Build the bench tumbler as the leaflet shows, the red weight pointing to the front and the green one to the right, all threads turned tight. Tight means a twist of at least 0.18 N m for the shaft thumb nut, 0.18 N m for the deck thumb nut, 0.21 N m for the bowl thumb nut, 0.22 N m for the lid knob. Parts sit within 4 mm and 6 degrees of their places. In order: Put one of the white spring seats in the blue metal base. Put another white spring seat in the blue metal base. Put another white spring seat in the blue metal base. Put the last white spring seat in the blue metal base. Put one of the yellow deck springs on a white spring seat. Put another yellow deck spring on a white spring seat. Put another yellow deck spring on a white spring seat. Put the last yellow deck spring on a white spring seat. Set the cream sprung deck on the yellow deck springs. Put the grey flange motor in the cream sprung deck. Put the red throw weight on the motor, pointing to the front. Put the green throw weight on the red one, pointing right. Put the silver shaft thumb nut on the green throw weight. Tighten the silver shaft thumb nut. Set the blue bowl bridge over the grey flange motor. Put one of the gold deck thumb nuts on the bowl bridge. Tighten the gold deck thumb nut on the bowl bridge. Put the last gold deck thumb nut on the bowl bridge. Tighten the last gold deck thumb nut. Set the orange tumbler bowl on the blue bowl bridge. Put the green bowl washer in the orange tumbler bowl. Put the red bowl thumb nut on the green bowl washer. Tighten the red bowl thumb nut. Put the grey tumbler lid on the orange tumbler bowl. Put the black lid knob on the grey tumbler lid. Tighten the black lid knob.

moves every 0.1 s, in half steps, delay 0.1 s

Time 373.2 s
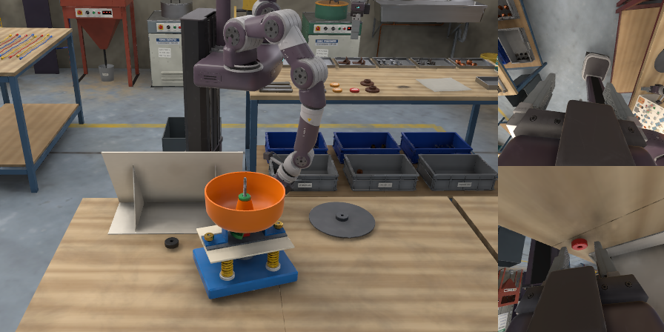C526 R517721630447583519466500406050e547604620 L609607764501600500478500402094e551512759

hold
hold
hold
R498498501499502498460
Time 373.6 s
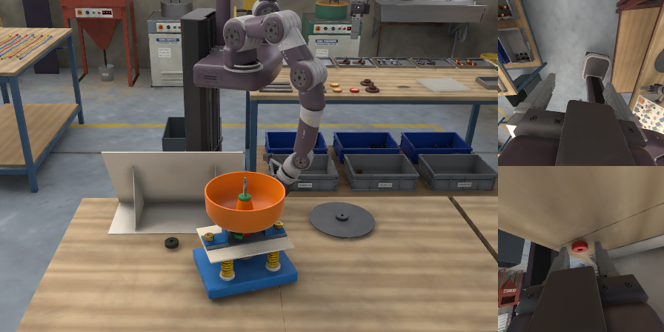C526 R517722630447583518466499406050e547605620 L609607764501600500478500402094e551512759

R498498501499502498460
R498498501500500500467
hold
R498484497500498500500
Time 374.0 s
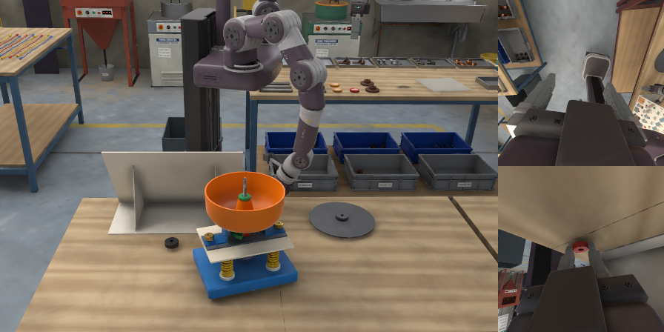C526 R517722630448583518466499406029e547605620 L609607764501600500478500402094e551512759

R496460490501496497500
R494438475501492494500
R491424456503488493500
R489420441504482491500
